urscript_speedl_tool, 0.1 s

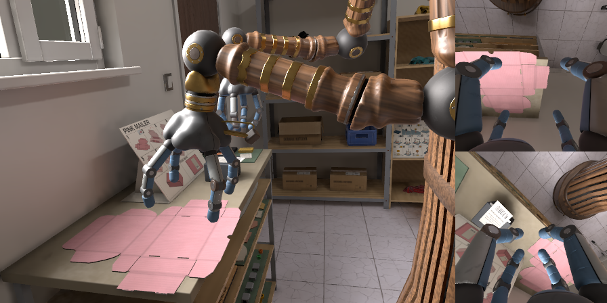R 28 221 1192, 0 100 0, -28 0 -96, 52, tips 0 -36 179, 35 0 179, 0 35 179, -35 0 179. L -95 260 681, -20 98 8, 51 17 -85, 161, tips 0 91 179, 90 0 179, 0 -90 179, -90 0 179. Base. Camera 454, -2 25 97, 100 8 0

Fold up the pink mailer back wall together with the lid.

speedl(in_tool([0.000, 0.000, 0.000, 0.00, 0.00, 0.00]), a=5) # right
rq_move(188) # right
set_thumb([0.000, 0.000, 0.000]) # right
set_index([0.000, 0.000, 0.000]) # right
set_middle([0.000, 0.000, 0.000]) # right
set_ring([0.000, 0.000, 0.000]) # right
speedl(in_tool([0.011, 0.000, 0.007, 0.01, 0.07, 0.03]), a=5) # left
rq_move(44) # left
set_thumb([0.000, 0.000, 0.000]) # left
set_index([0.000, 0.000, 0.000]) # left
set_middle([0.000, 0.000, 0.000]) # left
set_ring([0.000, 0.000, 0.000]) # left
set_base([0.000, 0.000, 0.00])
